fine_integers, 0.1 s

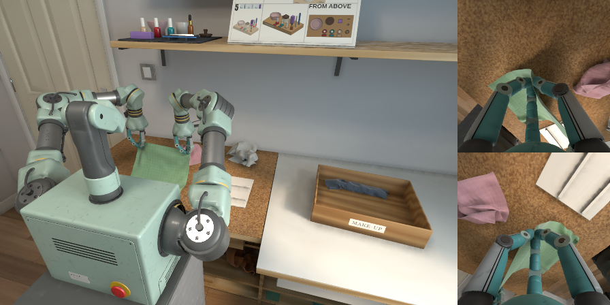R 578 63 142, 13 0 -99, -99 0 -13, 0, tips 0 -7 147, 6 5 148, -5 6 147. L 579 299 143, 9 10 -99, 100 -1 9, 0, tips 0 5 148, 5 -7 147, -6 -8 148. Base. Camera -332 -365 666, 85 22 -47, 25 -97 1
57799,6329,14224,-21531,21582,-1363,0,0,-669,14730,590,542,14751,-509,640,14749,57872,29879,14268,-22156,-22046,-2107,0,0,510,14813,530,-710,14707,-580,-818,14842,0,0,0

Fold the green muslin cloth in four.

57992,6271,14193,-21488,21544,-1408,325,0,713,13995,-929,-503,13635,1002,-534,13672,57986,29895,14190,-22187,-22111,-2133,448,0,-957,14034,-772,413,13735,1063,602,13696,0,-20,-1
